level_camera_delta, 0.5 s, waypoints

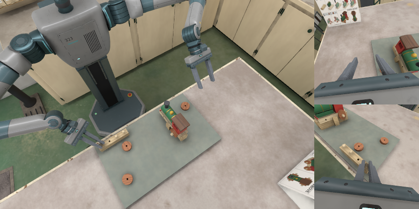R -322 928 253, 63 73 -25, -37 0 -93, 14. L 236 785 538, 37 75 -55, -83 0 -55, 71. Base. Camera 1008, -2 88 47, 100 3 0

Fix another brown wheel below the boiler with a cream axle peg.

R511413483500509500486 L500500500 B500500500
